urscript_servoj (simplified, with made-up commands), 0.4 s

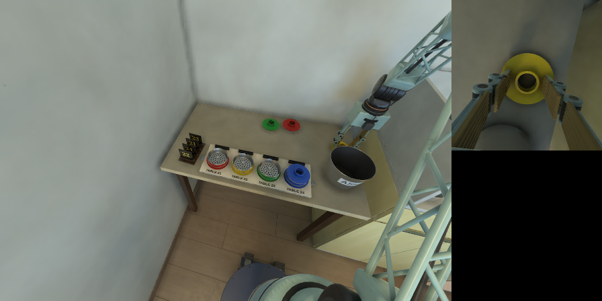R joints 16 49 100 0 31 -16, 801 -218 37, 0 0 -100, 0 -100 0, 62. Torso joints 155. Base. Camera 53 230 758, 60 16 -79, 26 -97 0
servoj([0.2748, 0.8576, 1.7419, -0.0003, 0.5431, -0.2791])
rq_move(165)
set_torso([0.155])
set_base([0.000, 0.000, 0.0000])

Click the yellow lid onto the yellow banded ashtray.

servoj([0.2748, 0.8581, 1.7410, -0.0001, 0.5449, -0.2793])
rq_move(201)
